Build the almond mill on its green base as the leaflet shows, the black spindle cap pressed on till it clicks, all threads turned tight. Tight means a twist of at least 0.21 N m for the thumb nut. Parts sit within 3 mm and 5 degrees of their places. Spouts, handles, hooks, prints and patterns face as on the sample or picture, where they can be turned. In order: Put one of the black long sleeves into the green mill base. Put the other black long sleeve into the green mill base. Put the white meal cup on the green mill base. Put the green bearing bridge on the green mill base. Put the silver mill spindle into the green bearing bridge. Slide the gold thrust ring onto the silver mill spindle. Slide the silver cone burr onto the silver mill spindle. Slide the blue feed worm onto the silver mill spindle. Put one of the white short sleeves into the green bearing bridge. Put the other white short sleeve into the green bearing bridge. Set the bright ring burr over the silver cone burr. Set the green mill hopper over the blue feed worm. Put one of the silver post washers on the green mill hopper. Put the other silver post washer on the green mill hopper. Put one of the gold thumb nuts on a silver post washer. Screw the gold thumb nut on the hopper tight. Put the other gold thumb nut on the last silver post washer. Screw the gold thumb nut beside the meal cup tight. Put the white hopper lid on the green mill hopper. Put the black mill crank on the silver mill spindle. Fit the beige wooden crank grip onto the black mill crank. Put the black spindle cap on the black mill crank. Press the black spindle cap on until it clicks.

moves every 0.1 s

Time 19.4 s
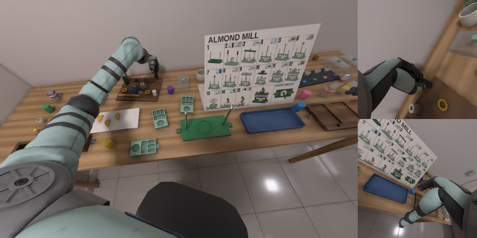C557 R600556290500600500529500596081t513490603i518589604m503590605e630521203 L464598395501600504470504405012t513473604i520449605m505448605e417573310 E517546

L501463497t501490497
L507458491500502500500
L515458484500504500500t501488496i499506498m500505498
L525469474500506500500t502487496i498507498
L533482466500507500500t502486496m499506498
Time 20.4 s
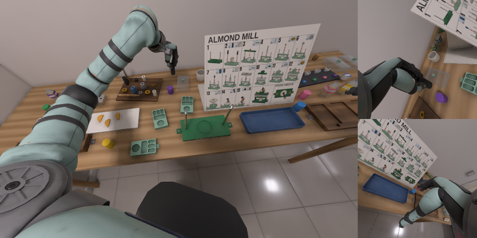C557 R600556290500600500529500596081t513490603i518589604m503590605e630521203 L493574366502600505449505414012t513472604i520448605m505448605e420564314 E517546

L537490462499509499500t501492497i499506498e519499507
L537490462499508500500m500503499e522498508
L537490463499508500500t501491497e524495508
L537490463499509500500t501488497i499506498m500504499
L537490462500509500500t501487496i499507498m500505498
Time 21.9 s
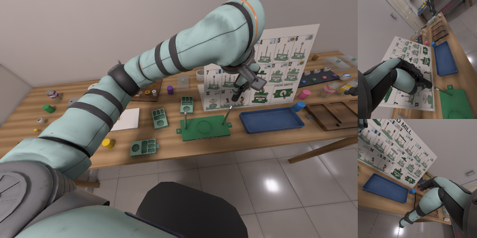C557 R600556291500600500529500596081t513490603i518589604m503590605e630521203 L544564316504600503420504440012t513473604i520449605m505448605e459554320 E517546

Lt502487496i499508497m500506498
Li499508498
L499498499t501488497i499507498m500505499
Lt501490497m500504499
Lt501491497i498506498m500503499
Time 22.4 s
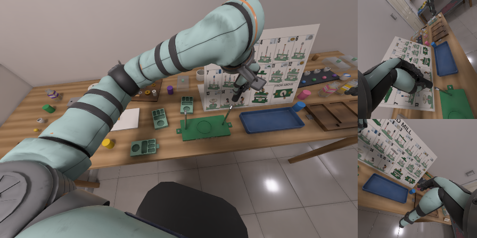C557 R600556291500600500529500596081t513490603i518589604m503590605e630521203 L544564316504600502420505440012t513473604i520449605m505448605e459554320 E517546

Lt501494498i499505498m500502499
Lt501496499i499504499m500501499
Lt501496499i499503499
Lt501494498
Lt501493498i499504498m500502499
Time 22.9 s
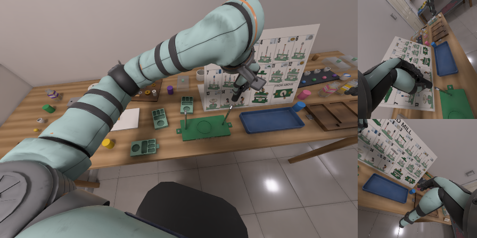C557 R600556291500600500529500596081t513490603i518589604m503590605e630521203 L544564316504600502420505440013t513474604i520448605m505447605e459554320 E517546

Lt501492498i499505498m500503499
L498500498t502490497i499507498m500504499
L498502497t502487496i499508498m500506498
L498503497t502486496
L498503497t502487496m500505498
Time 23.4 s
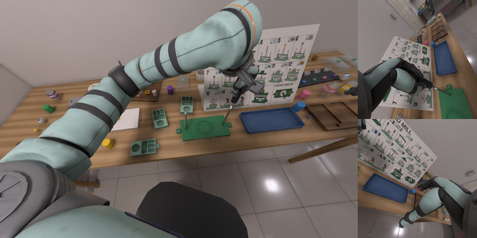C557 R600556291500600500529500596081t513490603i518589604m503590605e630521203 L543565315504600503420505440012t513473604i520449605m505448605e459555320 E517546

L497503496t501489497m500504499
L497504496t501491497i498506498m500503499
L498504497t501493498m500502499
L498503498t501494498i499505498m500502499
L498503499t501495499i499504499
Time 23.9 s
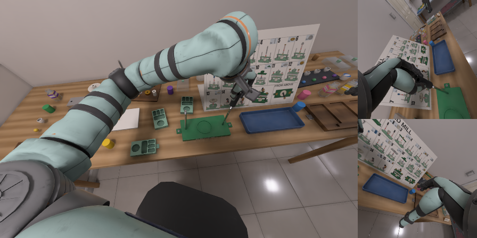C557 R600556291500600500529500596081t513490603i518589604m503590605e630521203 L543568314504600503420505440013t513474604i520449605m505448605e458557319 E517546

L499504499
L499505499t501492498i499505499
L499504499
Lt501493498
Lt501494498i499504498
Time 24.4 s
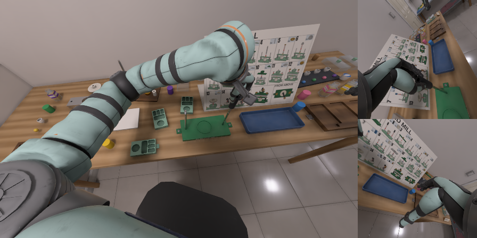C557 R600556291500600500529500596081t513490603i518589604m503590605e630521203 L543571314504600502420505440013t513474604i520449606m505448605e458559319 E517546

Lt501495499m500501500
Li499503499
Lt501493498i499504499m500502499
Lt501491498i499505499m500503499
L498499500t501492498
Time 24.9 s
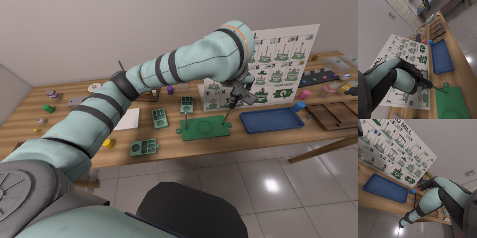C557 R600556291500600500529500596081t513490603i518589604m503590605e630521203 L543571314504600502420505440013t513473604i520448605m505447605e458559319 E517546

Lt501493498
L498498499t501494498m500502499
Lt501495499i499504499m500501500
Lt500496499
hold
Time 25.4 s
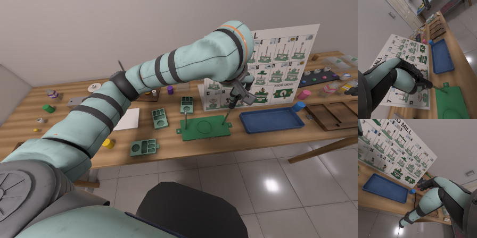C557 R600556291500600500529500596081t513490603i518589604m503590605e630521203 L543571314504600502420505440013t513474604i520449606m505447606e457559319 E517546

L498501500499500499500
L498506500497500497500i500503499
L498511500493500495500t501497499
L497516501490501493500
L497520501489501491500i500502499e488537490
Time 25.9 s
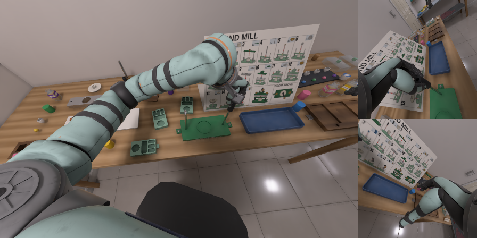C557 R600556291500600500529500596081t513490603i518589604m503590605e630521203 L542577315513599490420504440014t513474604i520449605m505447606e454567318 E517546

L497521501488501490500t500495499i499503499m500502499e488539487
L497522501488501491500t500494499i499504499m500503499e487536486
L497523501489500492500t500492498i499505498m500504498
L498525500492500494500
L498527499496500497500t500494498m500503499
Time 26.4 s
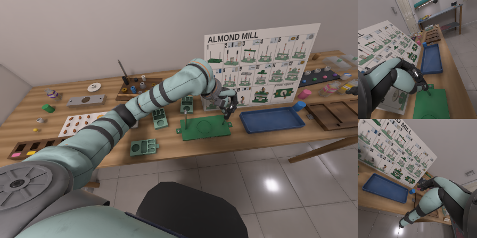C557 R600556290500600500529500596081t513490603i518589604m503590605e630521203 L542590314526592472420504440013t513473604i520448605m505447605e447585310 E517546

L498527499
L498523500t500493498m500504499
L498517500t500491497i498507498m500505498
L499511499t500490497
L499506499t500495499i499504499m500503499
